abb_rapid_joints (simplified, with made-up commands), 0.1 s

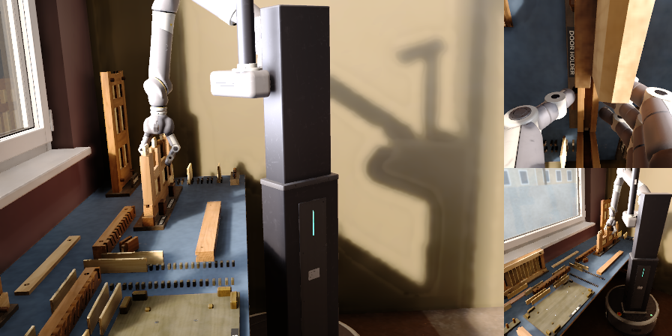R joints -34 49 -1 120 10 9 -38, 433 251 174, 4 4 -100, 54 84 6, 38, tips 0 -32 175, 30 30 178, 0 30 178, -30 30 178. Torso joints 981. Base. Camera -1324 981 529, 82 -53 -21, -55 -83 -4
MoveAbsJ [-34.3,49.4,-1.1,119.5,9.8,9.3,-38.0], v10, fine, tool0;
g_MoveTo 38.2;
Set_thumb [0.0,-31.6,175.5];
Set_index [30.3,29.6,177.9];
Set_middle [0.0,29.9,178.1];
Set_ring [-30.3,30.0,178.0];
Set_torso [980.9];
Set_base [0.0,0.0,0.0];

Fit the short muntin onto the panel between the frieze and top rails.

MoveAbsJ [-34.4,49.1,-1.1,119.6,9.7,9.5,-38.0], v20, fine, tool0;
g_MoveTo 39.9;
Set_thumb [0.0,-32.0,175.4];
Set_index [30.3,29.8,177.8];
Set_middle [0.0,30.0,178.0];
Set_ring [-30.3,30.3,177.9];
